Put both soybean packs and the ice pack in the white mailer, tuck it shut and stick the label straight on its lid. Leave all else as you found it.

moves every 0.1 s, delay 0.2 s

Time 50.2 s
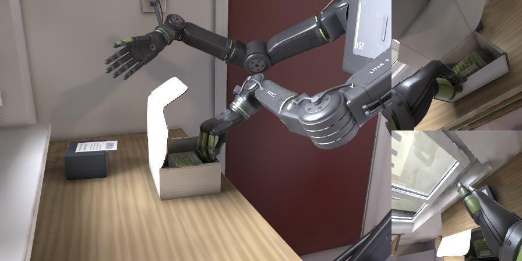C518 R458533516507518402408540501030t555604574i527643597m504653602r482645598l460622585e550542568 L506597488487599496596514526000t516462625i521449626m504448625r488448622l472447610e561553422

hold
Lt501486495i500507497l501502499
Lt500495499i500502499m500501500r500501500l500501500
Lt500501500i500499500m500499500r500499500l500499500
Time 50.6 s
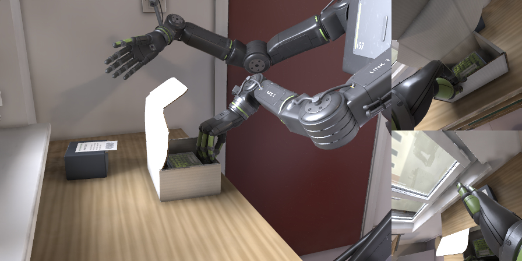C518 R458533516507518402408540501030t555604574i527643597m504653602r482645598l460622585e550542568 L506597487487599496596514526000t515462625i520449626m505448624r488448622l472448610e561553422

Lt500503500i499497500m500496500r500497500l500497500
Lt500505500i499495500m500494500r500495500l500495500
Lt500513499i500482500m500487500r500487499l501485500
Lt500510499i501485500m500489501r500489499l500487500
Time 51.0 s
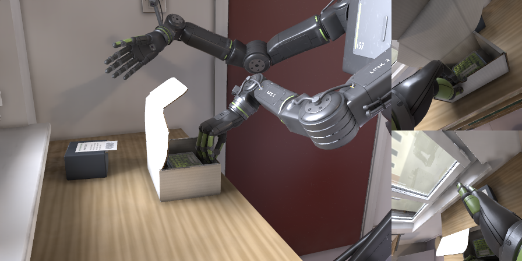C518 R458533516507518402408540501030t555604574i527643597m504653602r482645598l460622585e550542568 L506597487487599496595514526006t515465625i520446626m505444624r488445622l472444610e561553422

L501499499t500505500i501491500r500491499l501493499
Ll500496499
Lt500499500
Li500501500
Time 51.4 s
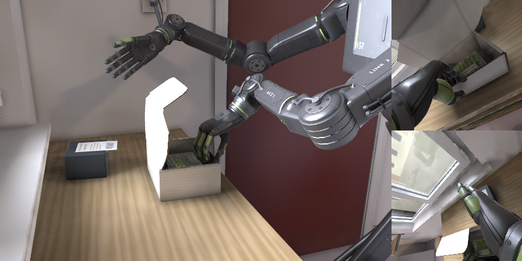C518 R458533516507518402408540501030t555604574i527643597m504653602r482645598l460622585e550542568 L506598487487599496595514526027t515474625i520432626m504433625r488433621l473432610e562553422

hold
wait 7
L501496500e497496500
L501492500
L502486499
